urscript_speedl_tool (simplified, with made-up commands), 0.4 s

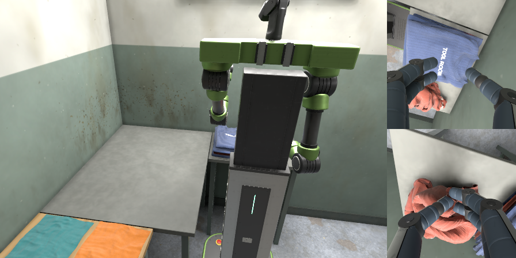R 602 807 1351, 3 97 26, -97 9 -21, 0, tips 0 -5 145, 12 5 147, -12 7 146. L 217 578 1613, -1 100 -5, -8 5 100, 40, tips 0 29 145, 12 -28 146, -12 -28 146. Base. Camera 1760, 1 46 89, 100 -2 0

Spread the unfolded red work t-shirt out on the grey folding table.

right: speedl(in_tool([-0.038, -0.023, -0.047, 0.02, -0.02, 0.02]), a=5)
right: rq_move(255)
right: set_thumb([0.000, 0.000, 0.000])
right: set_index([0.000, 0.000, 0.000])
right: set_middle([0.000, 0.000, 0.000])
left: speedl(in_tool([0.009, -0.022, 0.012, -0.03, 0.01, -0.06]), a=5)
left: rq_move(174)
left: set_thumb([0.000, 0.000, 0.000])
left: set_index([0.000, 0.000, 0.000])
left: set_middle([0.000, 0.000, 0.000])
set_base([0.000, 0.000, 0.000])
